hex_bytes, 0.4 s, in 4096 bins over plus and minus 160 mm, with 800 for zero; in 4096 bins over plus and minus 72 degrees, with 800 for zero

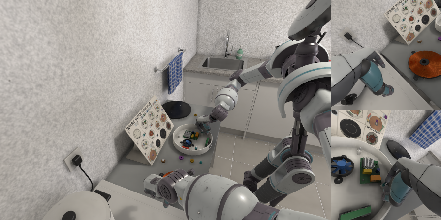R 236 887 1014, 3 100 2, -57 0 82, 5, tips 24 39 133, 27 72 136, 8 56 81. L -66 747 433, -1 100 0, 77 1 -63, 50, tips 21 -10 153, 21 -106 155, 8 -54 93. Base. Camera 1702, -2 56 83, 100 4 0

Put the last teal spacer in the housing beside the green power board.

7FB7FE77A800800800E208027D47FE7F38737F28007ED88580080080080080080095C800800800800800800800800800800800800
